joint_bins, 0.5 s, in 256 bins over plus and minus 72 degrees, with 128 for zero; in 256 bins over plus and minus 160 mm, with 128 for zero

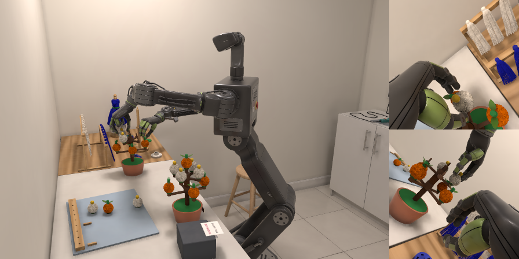R joints 52 40 -63 82 -48 36 98, 554 -59 141, 27 56 -78, 18 77 61, 20, tips 15 29 124, 24 64 126, 7 65 125, -10 40 66, -22 39 60. L joints 101 24 -103 86 66 -87 100, 586 128 228, -2 -3 -100, -81 -59 3, 41, tips 15 -16 125, 23 -72 125, 6 -73 125, -10 -43 56, -22 -42 51. Torso joints 451. Base. Camera -263 1544 721, 29 -91 -29, -95 -30 -1

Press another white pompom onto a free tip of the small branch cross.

128 128 128 128 128 128 128 53 128 128 128 128 128 128 128 128 128 128 128 128 128 128 128 139 152 128 142 132 123 121 184 128 132 128 128 122 128 128 122 128 128 129 132 129 129 132 128 128 128 128
